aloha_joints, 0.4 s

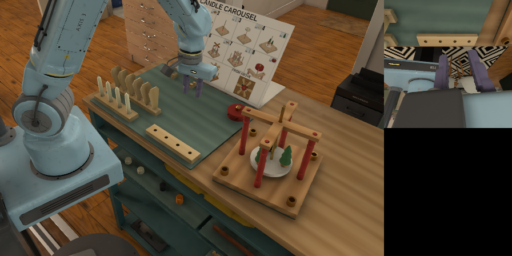R joints 35 25 35 123 -40 55 -23, 436 -62 173, -13 -7 -99, 43 -90 1, 30. Torso joints 586. Base. Camera -30 -710 710, 45 61 -65, 81 -59 1
[0.609, 0.429, 0.608, 2.143, -0.690, 0.960, -0.401, 0.42, 0.586, 0.000, 0.000, 0.000]

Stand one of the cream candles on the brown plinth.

[0.467, 0.384, 0.671, 2.310, -0.653, 0.852, -0.139, 0.42, 0.586, 0.000, 0.000, 0.000]
